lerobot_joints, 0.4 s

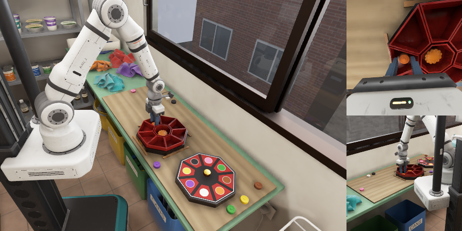R joints -29 33 124 0 23 1, 435 205 873, 0 0 -100, 46 -89 0, 35. Torso joints 538. Base. Camera 397 -691 1601, 12 79 -61, 99 -10 6
{"j1.pos": -28.6, "j2.pos": 33.0, "j3.pos": 124.1, "j4.pos": 0.2, "j5.pos": 23.1, "j6.pos": 1.3, "grip.pos": 32, "t1.pos": 538.2, "forward.pos": 0.0, "left.pos": 0.0, "turn_left.pos": 0.0}

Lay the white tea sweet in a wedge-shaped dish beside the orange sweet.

{"j1.pos": -29.6, "j2.pos": 28.1, "j3.pos": 122.6, "j4.pos": 0.2, "j5.pos": 29.6, "j6.pos": 2.3, "grip.pos": 41, "t1.pos": 538.2, "forward.pos": 0.0, "left.pos": 0.0, "turn_left.pos": 0.0}
